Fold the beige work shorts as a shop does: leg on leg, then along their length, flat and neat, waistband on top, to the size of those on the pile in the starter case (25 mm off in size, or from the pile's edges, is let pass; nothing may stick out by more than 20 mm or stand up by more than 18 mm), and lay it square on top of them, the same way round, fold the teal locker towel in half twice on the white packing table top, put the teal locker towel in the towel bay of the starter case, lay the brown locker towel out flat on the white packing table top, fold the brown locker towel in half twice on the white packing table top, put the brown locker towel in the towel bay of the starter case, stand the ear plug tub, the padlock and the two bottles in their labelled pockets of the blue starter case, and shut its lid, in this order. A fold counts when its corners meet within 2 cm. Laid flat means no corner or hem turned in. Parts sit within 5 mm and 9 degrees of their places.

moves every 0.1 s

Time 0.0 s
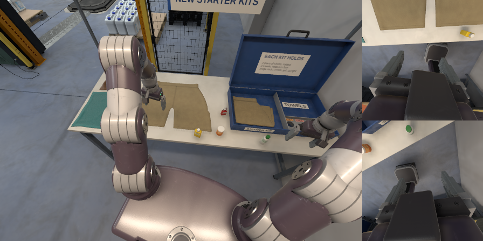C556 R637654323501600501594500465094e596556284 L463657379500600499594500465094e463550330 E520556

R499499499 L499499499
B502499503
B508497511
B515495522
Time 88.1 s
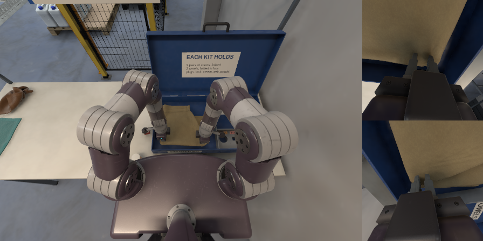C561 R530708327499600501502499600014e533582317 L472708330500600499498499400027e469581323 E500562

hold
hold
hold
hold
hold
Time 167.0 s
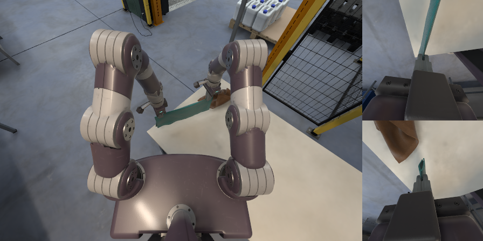C562 R539672380499600500539501408004e542565331 L470673350500600500539500408004e464552320 E500562

R502492502503511500500 L489492529504511501500
R502494502504510501500 L490494528505510501500
R501495503505510501500 L491495527505509501500
R500495505505510501500 L492495527506509501500
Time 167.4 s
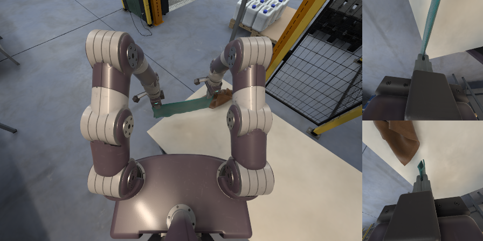C562 R540670381498600507525507403004e543562330 L466670363500600507525507403004e460553322 E500562

R499495505505509501500 L493495527506509501500
R499496505505509501500 L494496527505509501500
R499497506505508501500 L494497526505508501500
R498497506505508501500 L495497525505508501500
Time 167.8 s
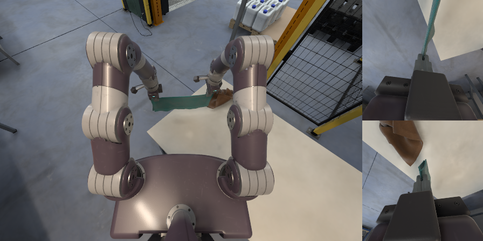C562 R539668384498599514512514402004e543560329 L463669375501599513512513402004e458556324 E500562

R498497506504508501500 L496497524505507501500
R498498505504507501500 L496498522504506501500
R498499505504506500500 L496499520504506501500
R498499505503505500500 L497499518504505501500
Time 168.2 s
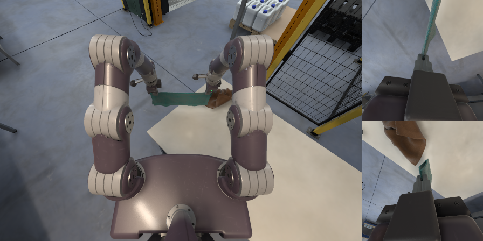C562 R538668387498598519502519402004e542560328 L462669385501598518503518402004e457559327 E500562

R498499504502504500500 L498498515504504501500
R499499502502503500500 L499499508502503501500
hold
L500499499501500500500
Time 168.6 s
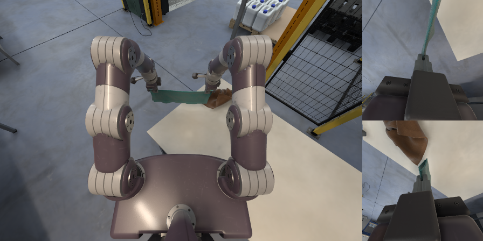C562 R537668388498598521499521402004e541560328 L462668388501598520499520402004e457561328 E500562

hold
hold
hold
hold
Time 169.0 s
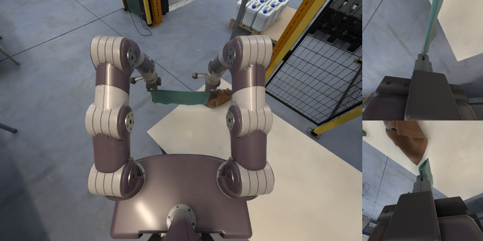C562 R537668388498598521499521402004e541560328 L462668388502598521499521402004e457560328 E500562

hold
hold
hold
hold
